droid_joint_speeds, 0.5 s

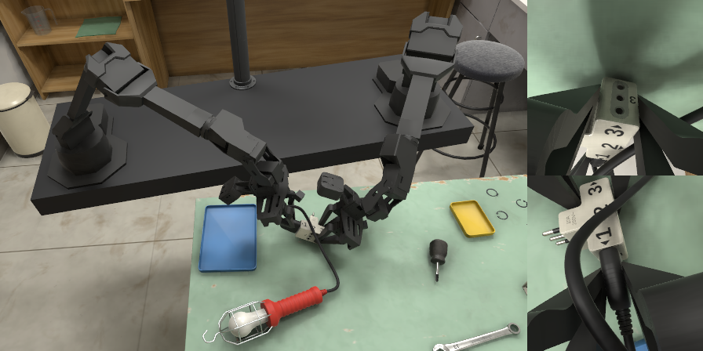R joints 52 40 66 4 53 160, 418 8 55, 17 31 -94, 94 -34 6, 13. L joints 33 40 83 52 53 -109, 441 67 20, -15 -66 -74, 94 -32 10, 24. Camera 933 -122 760, -68 10 -72, 19 98 -4

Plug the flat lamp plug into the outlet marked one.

[0.00, 0.00, 0.01, -0.01, 0.00, 0.01, 0.55, 0.00, 0.00, 0.00, 0.00, 0.00, 0.00, 0.70]
